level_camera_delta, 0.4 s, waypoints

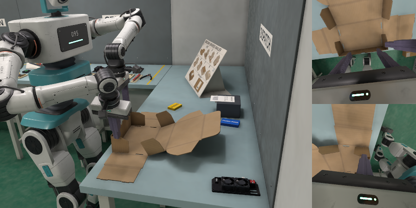R -171 479 879, -2 93 36, -96 -11 24, 0. L -160 447 988, 1 100 -1, -24 0 -97, 100. Base. Camera 564, -2 38 92, 100 5 0

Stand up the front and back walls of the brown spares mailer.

R498509499499500501501 L485534504501500501500 B500500500
